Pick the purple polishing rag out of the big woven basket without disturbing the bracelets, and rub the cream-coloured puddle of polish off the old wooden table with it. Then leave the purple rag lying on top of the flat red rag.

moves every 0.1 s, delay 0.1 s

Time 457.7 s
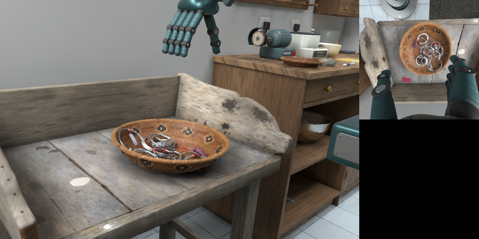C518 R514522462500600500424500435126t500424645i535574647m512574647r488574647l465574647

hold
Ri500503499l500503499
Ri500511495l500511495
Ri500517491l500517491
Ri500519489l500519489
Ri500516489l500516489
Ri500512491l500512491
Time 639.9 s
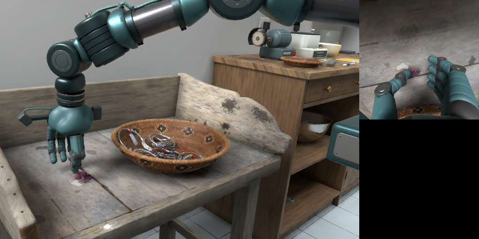C518 R442590428494599509448489585038t500471644i535527647m512527647r488527647l465527647

R508500497498500499500t500491500i500509500m500509500r500509500l500508500
R512502496496500498500t500491500i500508500m500508500r500508500l500508500
R513504496495500497500i500506500
R512507498495500497500
R508509499495500497500
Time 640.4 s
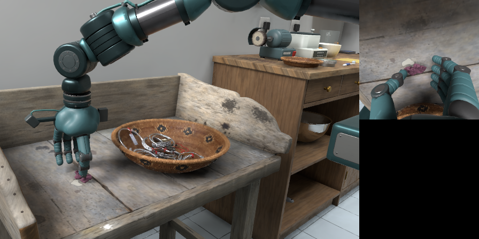C518 R448592427498600503448497585056t500462644i535536647m512536647r488536647l465536647

R504509499
R501510499
R500506500
R500504501
hold
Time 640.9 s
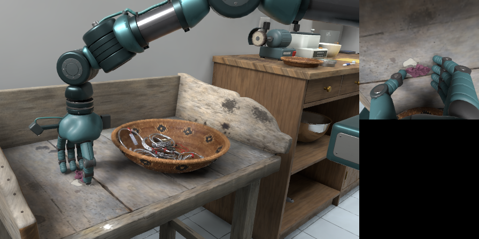C518 R449595426500600500448500585057t500461644i535537647m512536647r488536647l465536647

Rt500502500i500498500m500498500r500498500l500498500
Rt500505500i500495500m500495500r500495500l500495500
Rt500509500i500491500m500491500r500491500l500491500
Rt500511500i500489500m500489500r500489500l500489500
Rt500503500i500499500m500499500r500499500l500499500
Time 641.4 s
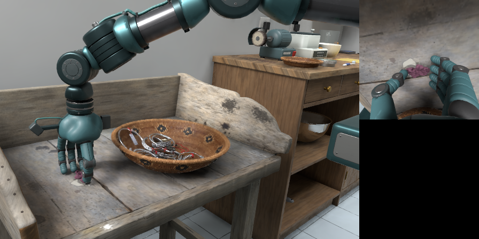C518 R449595426500600500448500585047t500466644i535531647m512530647r488530647l465530647

Rt500509498i500497499m500497499r500497499l500497499
Rt500514497i500495499m500494499r500494499l500495499
Rt500515496i500493499l500493499
Rt500512497i500494499m500494499r500494499l500494499
Rt500510498i500494499m500494499r500494499l500494499
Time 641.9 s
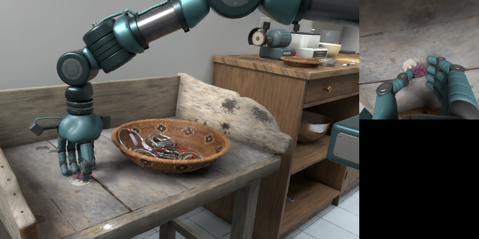C518 R449595426500600500448500585023t500481641i535522646m512522646r488522646l465522646

Rt500505500
R500501499t500501501i500497500l500498500
R499501498t500498502m500499501r500499501l500499501
R499500497t500497502i500499501
R499500497t500496502i500500501
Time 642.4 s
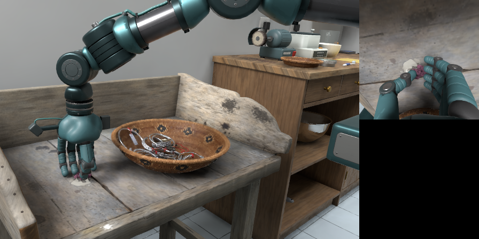C518 R449596426500600500448500585016t500484642i535518645m512518646r488518646l465519646

R499500496
R498500494m500499500r500499500l500499500
R498500493t500498501
R498500492
R497500492
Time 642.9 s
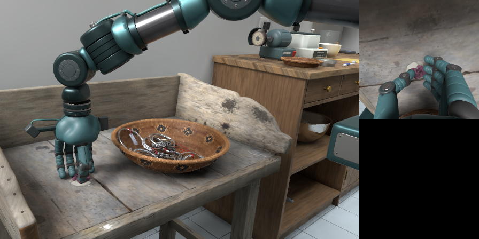C518 R448596423500600500448500585018t500481644i535519646m512517646r488517646l465518646

R497500492
Rt500499500
hold
R500500500
hold
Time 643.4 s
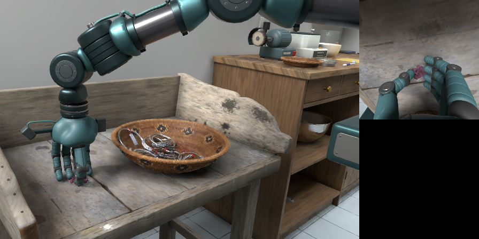C518 R447596421500600500448500585019t500480644i535518646m512517646r488517646l465518646

R500500499
R499500498
R499500496
R499500496
hold
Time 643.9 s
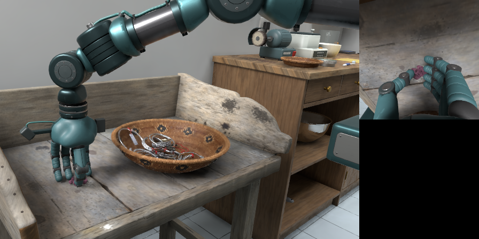C518 R447596419500600500448500585019t500480644i535518646m512517646r488517646l465518646

R500500498
R501500497
R502500497
R503500498
hold
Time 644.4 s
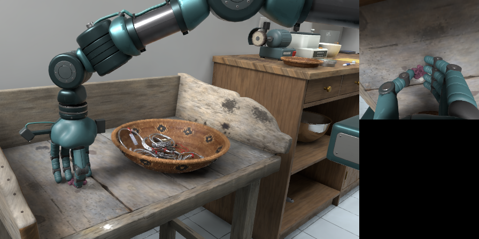C518 R448596418500600500448500585019t500480644i535518646m512517646r488517646l465518646

R502500501
R501500503
R500500504
R500500504
R499501504
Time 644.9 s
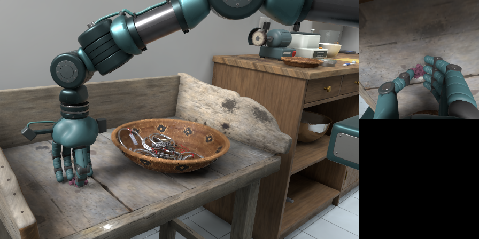C518 R448596419500600500448500585019t500480644i535518646m512517646r488517646l465518646

R498500504
R498500503
R497500503
R497500502
R497500501
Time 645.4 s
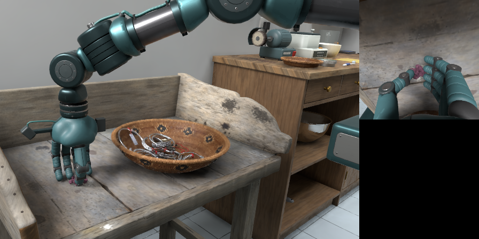C518 R447596421500600500448500585019t500480644i535518646m512517646r488517646l465518646

R497500500
R498500499
R499500498
R499500497
R499501497
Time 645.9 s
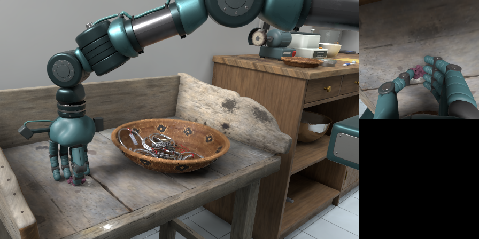C518 R446596421500600500448500585019t500480644i535518646m512517646r488517646l465518646

R500500496
R501500496
R502500496
R503500497
R503500497
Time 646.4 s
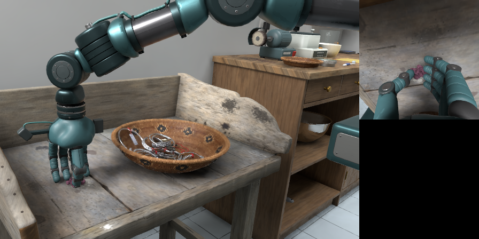C518 R447596419500600500448500585019t500480644i535518646m512517646r488517646l465518646

R503500498
R503500499
hold
R502500501
R502500502
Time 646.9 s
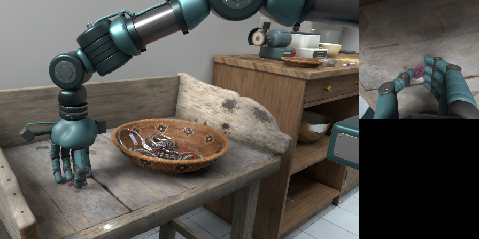C518 R448596418500600500448500585019t500480644i535518646m512517646r488517646l465518646

R501500503
R500500503
R500500504
R499500504
R498500504
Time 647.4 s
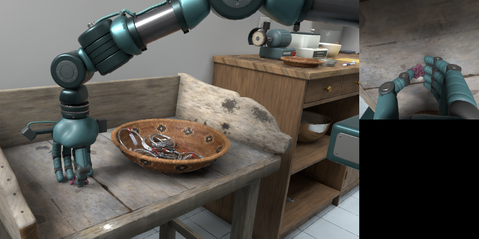C518 R448596420500600500448500585019t500480644i535518646m512517646r488517646l465518646

R498500503
R497500503
R497500502
R497500501
R497500500
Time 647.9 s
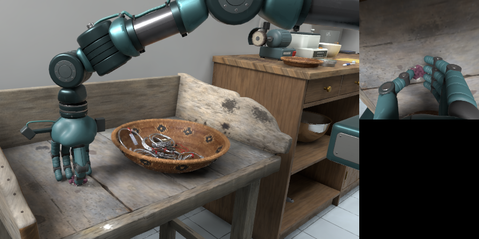C518 R447596421500600500448500585019t500480644i535518646m512517646r488517646l465518646

R498500499
R499500498
R499500497
R499500497
R500500496
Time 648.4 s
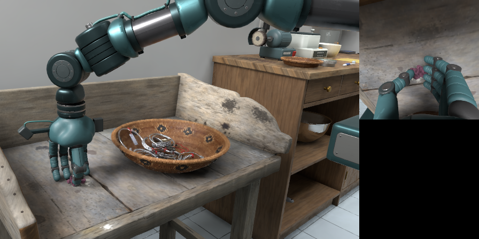C518 R446596420500600500448500585019t500480644i535518646m512517646r488517646l465518646

R501500496
R502500496
R503500497
R503500497
R503500498
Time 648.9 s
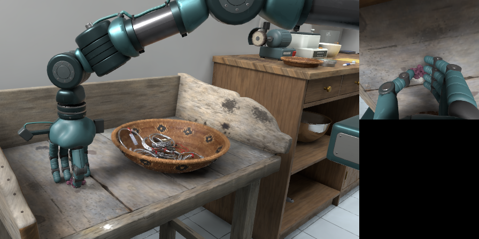C518 R447596418500600500448500585019t500480644i535518646m512517646r488517646l465518646

R503500499
R503500500
R502500501
R501500502
R501500503
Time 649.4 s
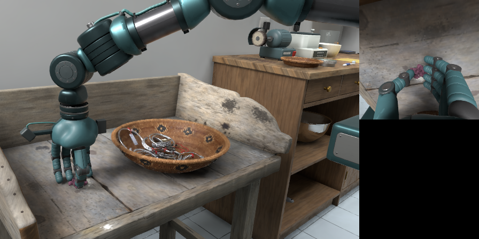C518 R448596418500600500448500585019t500480644i535518646m512517646r488517646l465518646

R501500503
R500500504
R499500504
R498500504
R497500503
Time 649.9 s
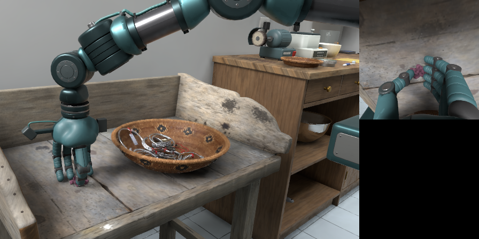C518 R448596420500600500448500585019t500480644i535518646m512517646r488517646l465518646

R497500503
R497500502
R497500501
R497500500
R498500501501500501500
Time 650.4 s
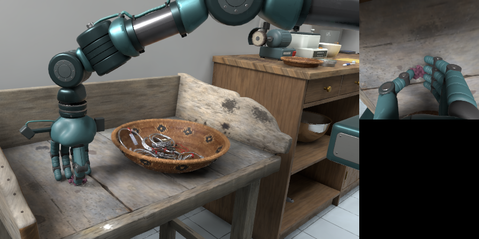C518 R446595421500600500448500585019t500480644i535518646m512517646r488517646l465518646

R498500503502500501500
R497499505503500502500
R496499507504500502500
R496498508504500502500
R496499508504500502500
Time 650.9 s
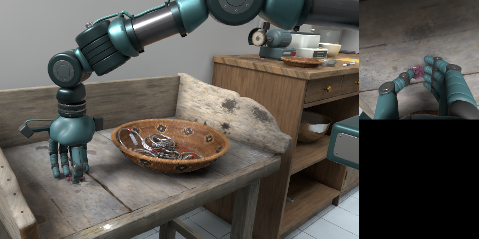C518 R445595424497600505448495585019t500480644i535518646m512517646r488517646l465518646

R496499508503500502500
R495500508503500502500
R496500507
R497500505
hold
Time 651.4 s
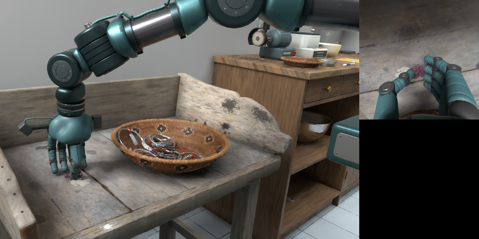C518 R442595427494599509448489585019t500480644i535518646m512517646r488517646l465518646

hold
hold
R500502500501500500500
R500504500i500499501l500500501
R500505500501500501500t500504501i500496501m500496501r500496501l500497501
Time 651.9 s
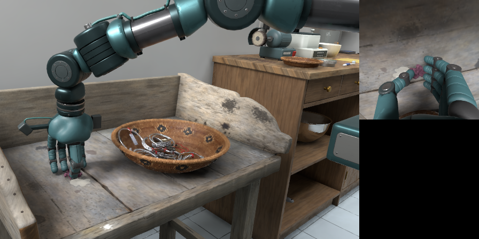C518 R442595428494599510448489585019t500480644i535518646m512517646r488517646l465518646

R500505500t500503501i500495500l500496500
R501506500i500494500m500495500r500495500l500495500
Rt500504501i500494500m500495500r500495500l500495500
R500507502i500496500l500496500
R500507502t500504501
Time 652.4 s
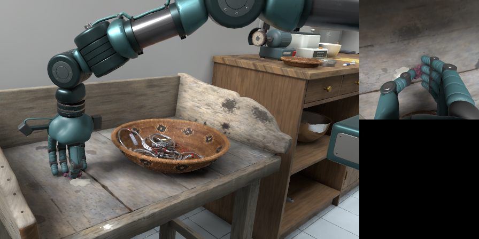C518 R442595427494599510448488585011t500483644i535511647m512512647r488512647l465512647

Rt500502501l500499500
R501508502t500508497i500495498m500496498r500495498l500496499
R501508502501500500500t500515493i500492497m500492497r500492497l500493497
Rt500515493
Rt500508497i500496499m500496499l500496499
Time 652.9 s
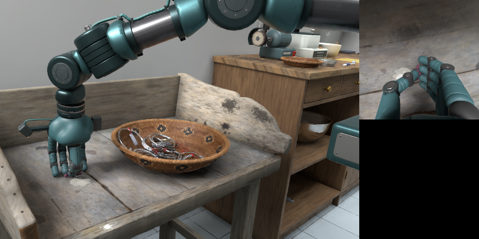C518 R442596428494599510448488585000t500492641i535504645m512507645r488506645l465505644

Rt500504499i500499500r500498499l500499500
Rt500502500i500501501m500498500r500498500l500501501
Rt500500501r500499500l500502501
Ri500502501
Rt500504499i500499500m500496499r500497499l500499500
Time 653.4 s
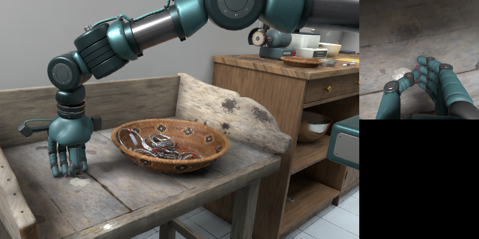C518 R442596428493599510448488585000t500492641i535504645m512507646r488506646l465505645

Rt500507497i500497499m500495498r500495499l500497499
Rt500508497
hold
Rm500494498
Rr500495498l500499500
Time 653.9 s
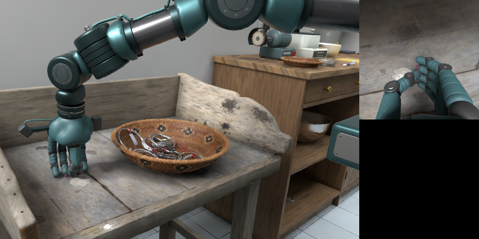C518 R442596428493599511448488585000t500493642i535501644m512507646r488506646l465503644

Ri500499500
R501503500
R501502500r500494498
R501500500t500508496
R501497500l500499500
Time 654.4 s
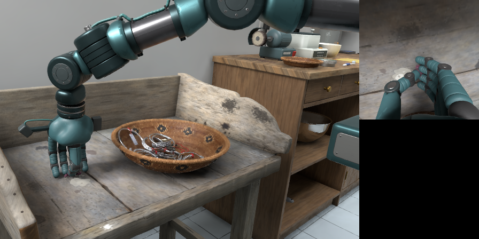C518 R442596428493599511448488585000t500493642i535500644m512507646r488506646l465502644

R500494501
R499491501m500493498
R500488500
R500485499
R500484500t500509496i500499500
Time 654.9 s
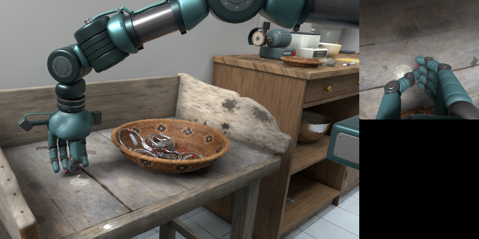C518 R442591428493599510448488585000t500493642i535500644m512506647r488506646l465501644

R500484500
R500486500
R500488500r500493498
R500492500
R500493500m500493497l500499500
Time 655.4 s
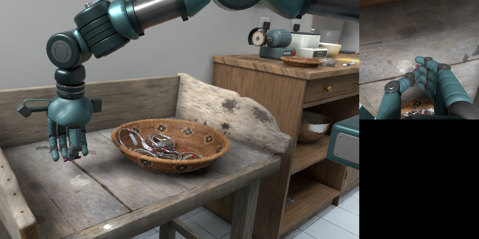C518 R442584428493599510448488585000t500493642i535500644m512506647r488506647l465501644

hold
hold
hold
R503502497499500499500
R506505494498500499500
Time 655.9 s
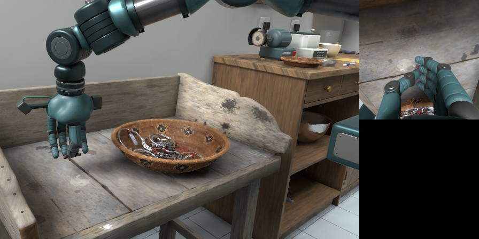C518 R443584428494599510448488585000t500493642i535500644m512506647r488506647l465500644

R509510490
R511515487
R512519486
R510520489
R507517492
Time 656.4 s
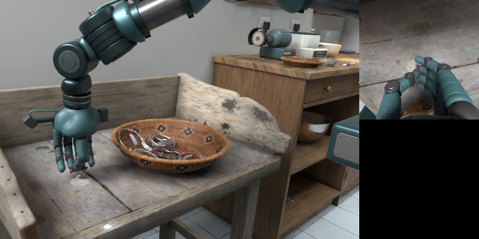C518 R448591422494599509448490585000t500493642i535500644m512506647r488506647l465500644

R505513494
R502508497t500504498i500504501m500498498r500498498l500504501
R500505499t500493501i500513502m500506499r500507499l500512502
Rt500487503i500518502m500512500r500512500l500514502
Rt500485502m500512500r500513500l500515501
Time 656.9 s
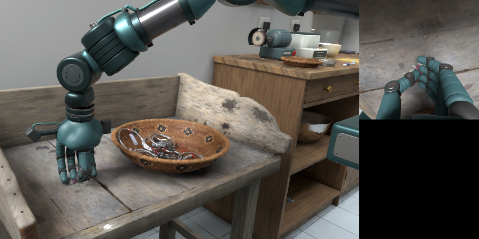C518 R449595420494599509448490585000t500491642i535507646m512509646r488509646l465507646

R500499501t500489502i500509501r500508501
R501499500t500492501m500503500r500504500
R501499500t500494501i500502500r500501500
R500499500t500495501
R499498500t500498500
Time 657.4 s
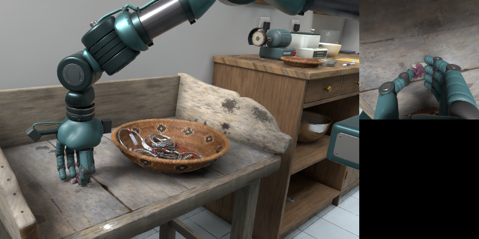C518 R449595420494599509448490585022t500479644i535519647m512519646r488519647l465519646

R500497500t500501500
R500495500t500501500
R500493500
R500491500
R500491500t500502500i500498500m500499500r500498500l500499500
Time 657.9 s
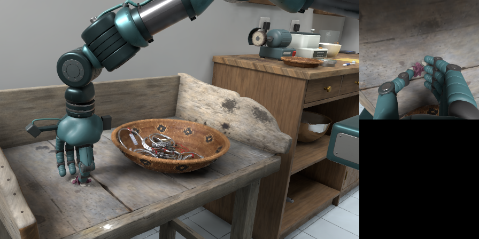C518 R449593420494599509448490585023t500478644i535519647m512519646r488519647l465519646

R500493500t500505500i500495500m500496500r500495500l500496500
R500496500m500496500
R500498500t500505500i500495500m500496500r500495500l500496500
Rt500505500i500496500m500496500r500496500l500496500
Rt500501500i500499500m500501500r500499500l500501500
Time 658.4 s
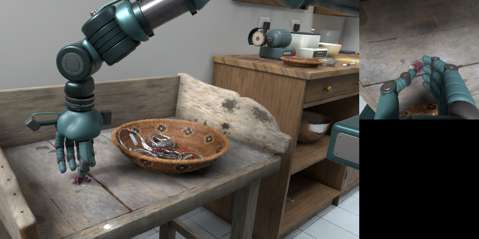C518 R449590420494599509448490585013t500483644i535514647m512515646r488514647l465515646

Rt500504499i500498500m500499500r500498500l500499500
Rt500501500i500499500m500499500r500499500
Rt500502500m500499500l500499500
Rt500504499i500499500r500499500
R499501500501500500500t500500499i500502500m500502500r500502500l500502500
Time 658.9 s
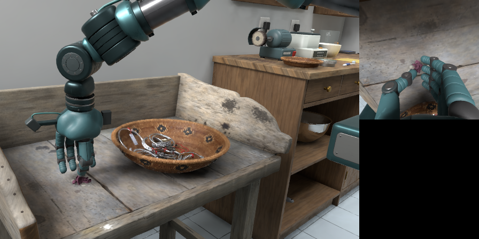C518 R449590421494599509448490585009t500486644i535512647m512513646r488512647l465514646

R499502500502500501500t500493500i500508500m500507500r500508500l500507500
R499503500t500487501i500512500m500510500r500512500l500509500
R500503500l500508500
R500505500
R500506500i500503500r500503500
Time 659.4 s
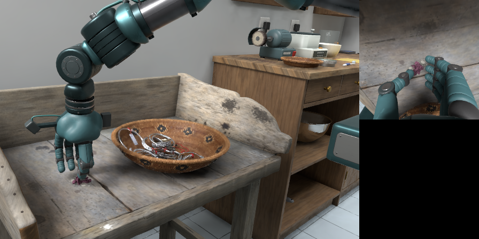C518 R449591420494599510448488585028t500476645i535523647m512523646r488523647l465523646

R500508500m500501500
R500508500
R500508500
R500507500t500503500i500498500m500499500r500498500l500499500
R500505500t500506500i500495500m500495500r500495500l500496500
